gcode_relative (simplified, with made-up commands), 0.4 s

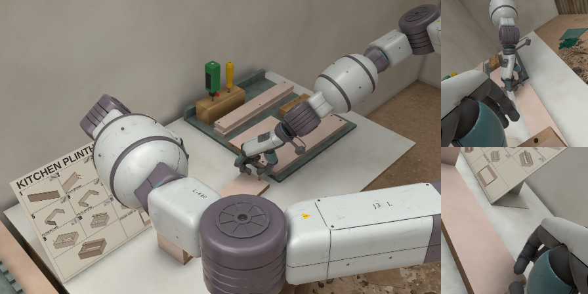R 688 -118 42, 8 0 -100, 90 43 7, 4, tips 24 40 132, 27 75 135, 9 55 88. L 742 252 293, 1 -1 -100, 16 99 -1, 50, tips 21 -23 153, 30 -93 154, 6 -93 154. Base. Camera 189 902 1078, 40 -66 -63, -85 -52 0

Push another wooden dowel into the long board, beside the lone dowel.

T1 G91 G1 X0.2 Y0.3 Z-17.3 A0.0 B0.0 C0.0 S4.6
T1 M100 (middle) 0.0 0.2 1.5
T2 G91 G1 X0.0 Y0.0 Z0.0 A0.0 B0.0 C0.0 S49.7
